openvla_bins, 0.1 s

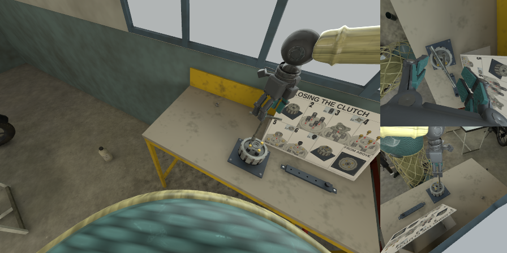R 288 -59 601, 1 63 77, 90 -35 28, 76. Base. Camera 729, 0 -63 -77

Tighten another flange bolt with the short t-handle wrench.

128 132 134 128 125 124 82 128 128 128
